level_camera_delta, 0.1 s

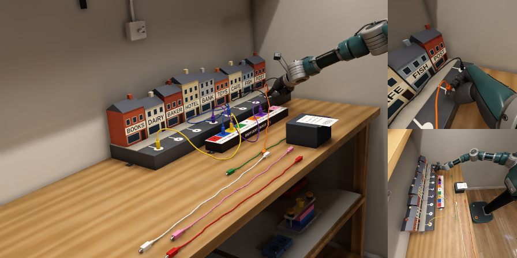R 282 486 1823, -64 68 35, 47 -2 88, 0, tips 17 38 125, 16 58 127, 7 45 62, -11 43 56, -22 42 51. Base. Camera 550, -3 32 95, 100 8 0

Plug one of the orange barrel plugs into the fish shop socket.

R499501501499500499500t502535482i508461479m500500500r500500500l501500501 B500500500
